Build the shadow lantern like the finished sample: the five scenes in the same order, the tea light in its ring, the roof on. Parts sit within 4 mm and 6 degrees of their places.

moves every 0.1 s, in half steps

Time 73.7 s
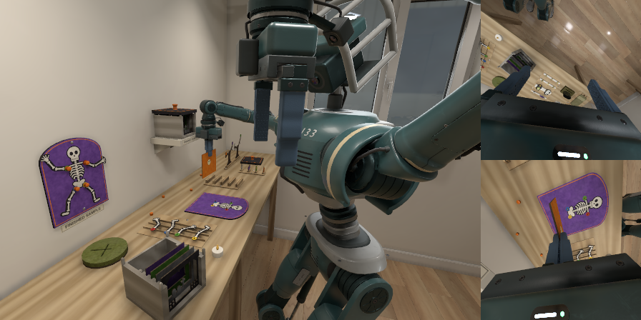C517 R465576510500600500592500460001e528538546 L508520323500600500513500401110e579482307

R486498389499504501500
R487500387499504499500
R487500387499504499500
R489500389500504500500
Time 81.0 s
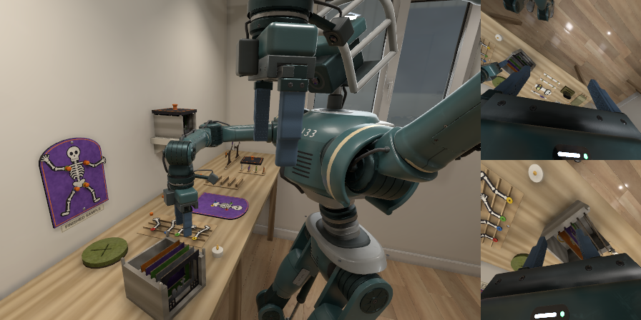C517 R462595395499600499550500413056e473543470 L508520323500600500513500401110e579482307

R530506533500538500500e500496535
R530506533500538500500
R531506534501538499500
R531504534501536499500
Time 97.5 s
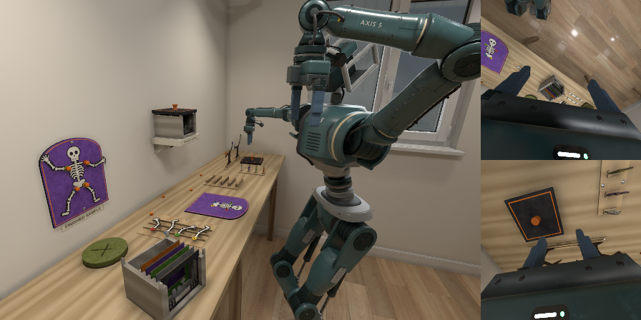C517 R519596669499600500477500403056e575537618 L537519393500600500513500401110e607482375

B483470501
B484473500
B486476500
B488479500
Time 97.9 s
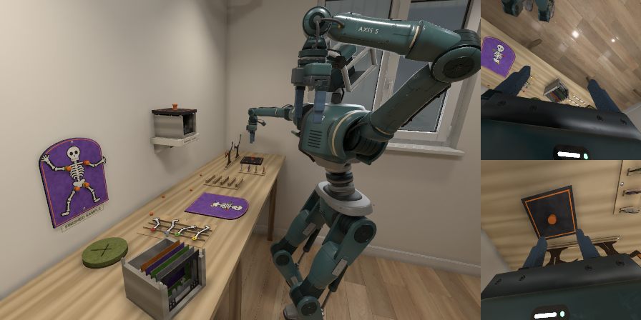C517 R524596680499600500478500403056e580537630 L542519405500600499513500401110e613482388

B491482500
B493486500
B495490500
B496495500
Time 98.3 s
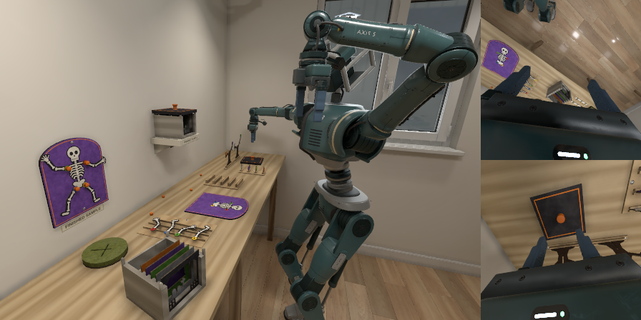C517 R526596686499600500478500403056e582537637 L544519411500600500513500401110e615482394

hold
hold
hold
hold
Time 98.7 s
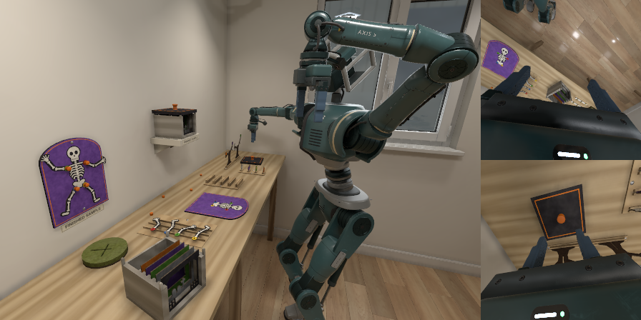C517 R526596686499600500478500403056e583537637 L544520410500600500513500401110e616482395

hold
hold
hold
R500520500
R500542500
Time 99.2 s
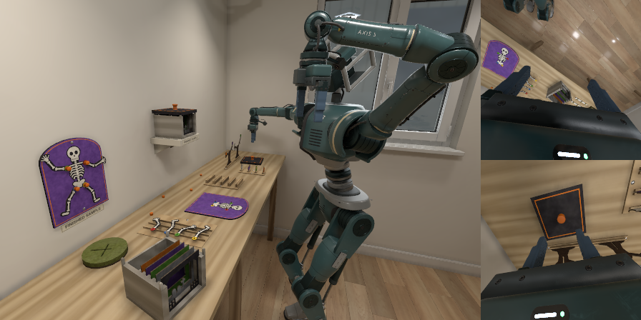C517 R526597686499600500477500403056e583537637 L544520410500600500513500401110e615482395

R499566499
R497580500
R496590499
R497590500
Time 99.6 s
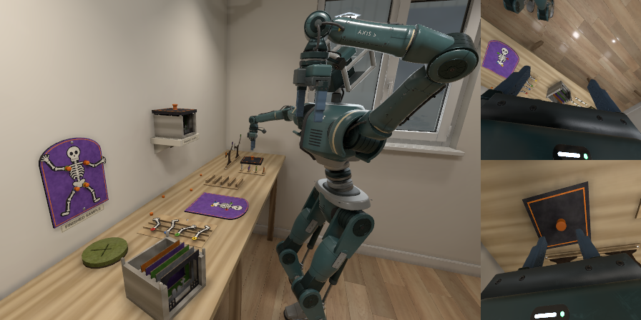C517 R525613686499600500477500403056e579538637 L544520410500600500513500401110e616482395

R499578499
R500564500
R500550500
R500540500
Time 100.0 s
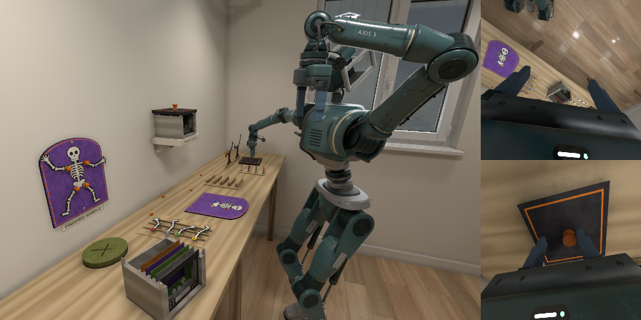C517 R525627686499600500477499403056e572541636 L544520410500600500513500401110e616482395

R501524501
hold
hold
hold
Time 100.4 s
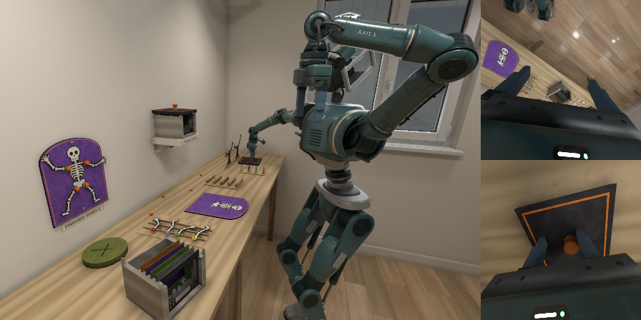C517 R525631686499600500477500403056e570542635 L544520410500600500513500401110e616482395

R499478501
R499460501
R500452500
R501458499
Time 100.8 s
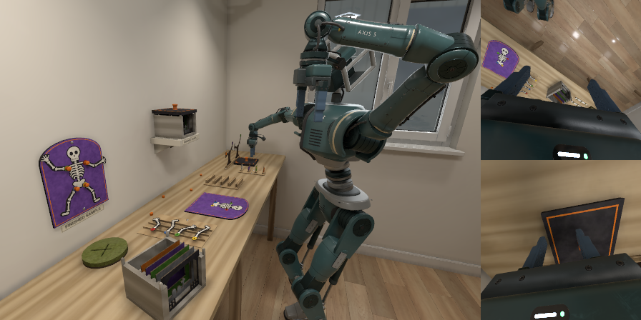C517 R525623686499600500477500403056e574540636 L544520410500600500513500401110e615482395

R499476499
R499492499
hold
R500500500
R499500499
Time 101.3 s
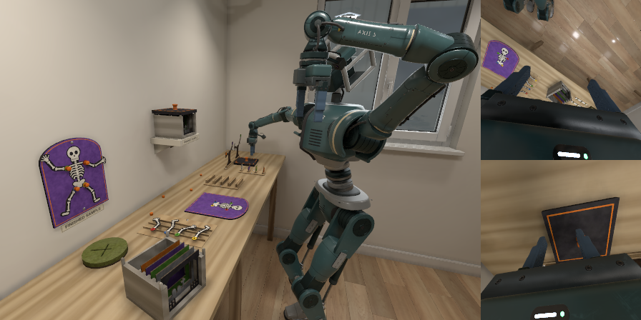C517 R525621686499600500477500403056e575539636 L544520410500600500513500401110e615482395

R487496491500502500500
R472492480500504500500
R461486472500506500500
R455484466500506500500
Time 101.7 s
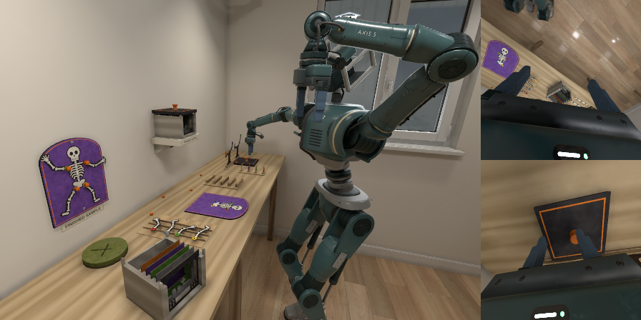C517 R520619682499600500475500403056e575539636 L544520410500600500513500401110e616482395

R461486472
R471490478500504500500
R485494489
R494498495
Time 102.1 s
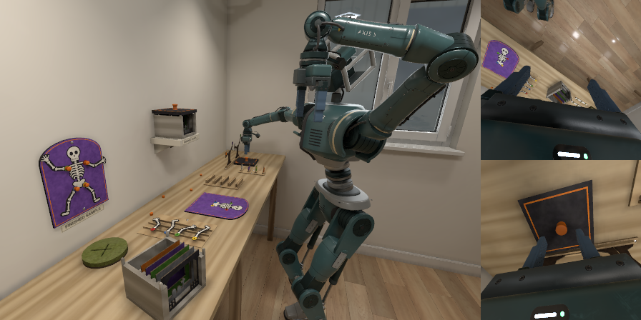C517 R514617678499600500472500404056e573540636 L544520410500600500513500401110e616482395

hold
hold
R500518500
R500536500
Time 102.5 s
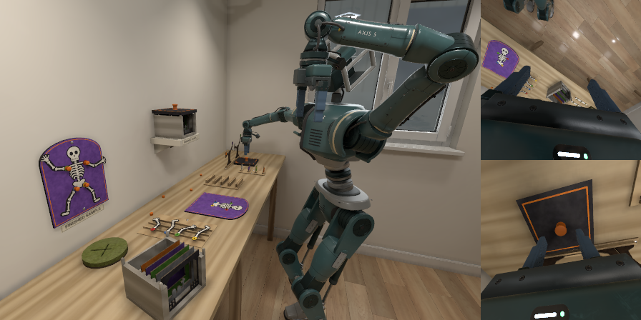C517 R514619677499600500472500404056e572540636 L544520410500600500513500401110e616482395

R500548500
R501550501
R500546500
R500536500
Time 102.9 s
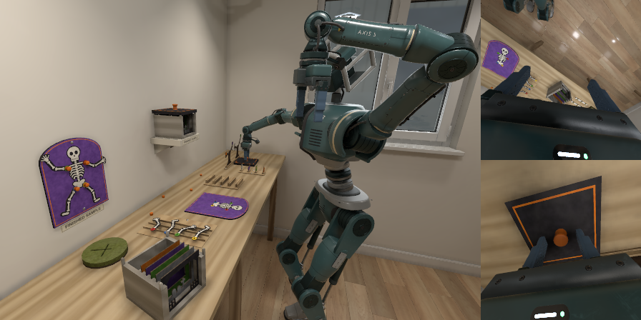C517 R514629677499600500472500404056e568542635 L544520410500600500513500401110e616482395

R500522500
hold
hold
hold
R500498500499500501460
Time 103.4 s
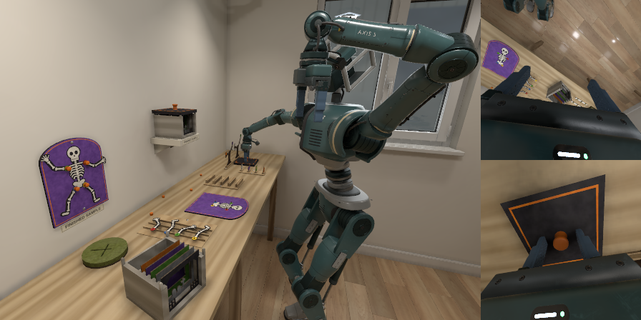C517 R514631678499600500472500404056e566543635 L544520410500600500513500401110e616482395

R500500500499500501460
R500500500500500500460
R499500499500500500460
R499500499500500500462
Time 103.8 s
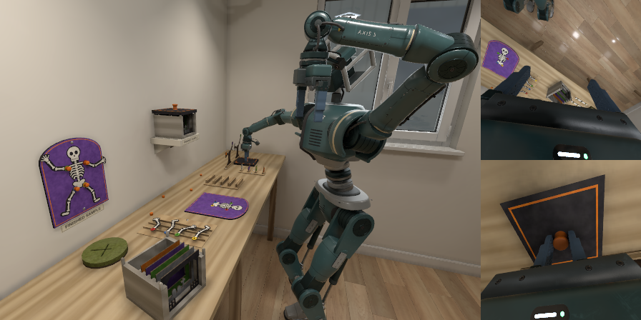C517 R514631678499600499472499404026e566543635 L544520410500600500513500401110e616482395

R500500500
hold
hold
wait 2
R500480500
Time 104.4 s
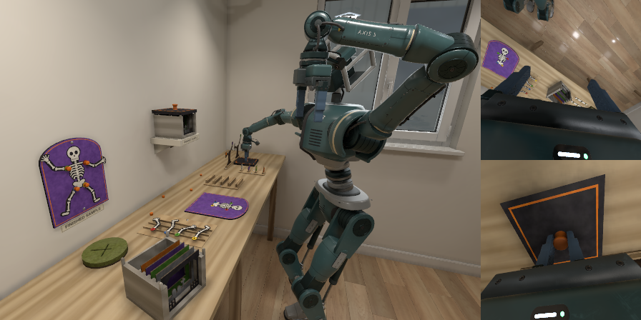C517 R514630678499600499472499404024e567543635 L544520410500600500513500401110e616482395

R500456500
R500428500
R501412499
R501400493
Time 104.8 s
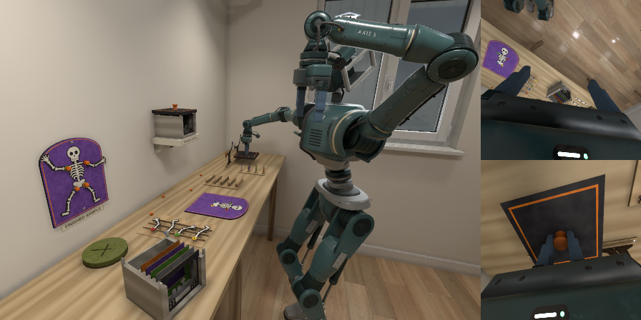C517 R514615677499600500472499404024e573540636 L544520410500600500513500401110e615482395

R499398483
R499404463e538496503 Le500500500
R496414442499502499500
R495436420499504499500
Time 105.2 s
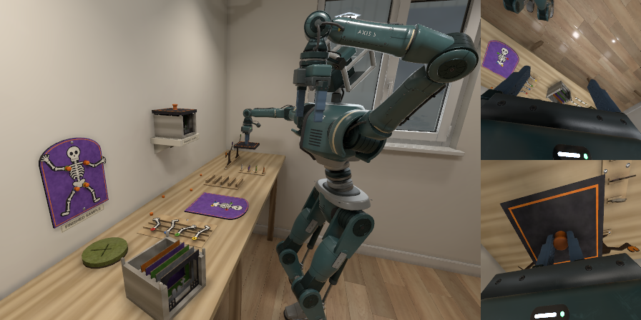C517 R513595668499600500471500404024e581538637 L544520410500600500513500401110e616482395

R495458405499504499500
R493478396500504500500
R494492391497504500500
R494500388497506500500
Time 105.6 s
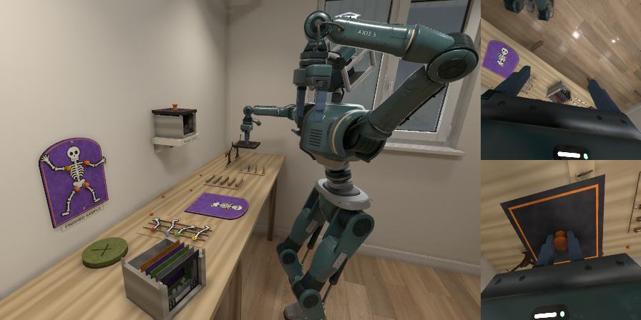C517 R513591647499600500468500405024e587537637 L544520410500600500513500401110e615482395

R494502388
R493502390499504499500
R493502390499506499500
R493502390497506500500
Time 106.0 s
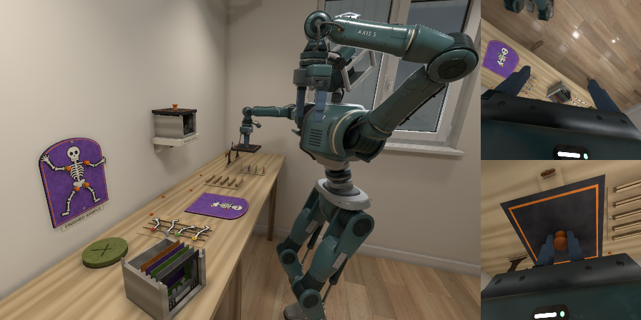C517 R511591624500600500464500407024e586537637 L544520410500600500513500401110e616482395

R496500390499504501500
R496500390500504500500
R494500391499506499500
R493500390499506499500
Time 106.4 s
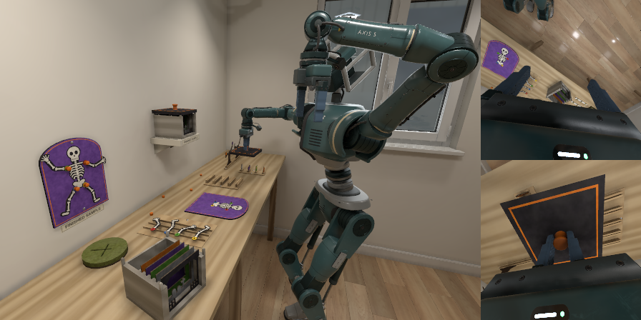C517 R510591601500600500461500408024e578537637 L544520410500600500513500401110e616482395

R494500391499506499500
R494500391
R494500391499504501500e421506482
R494500391499506501500e415502474
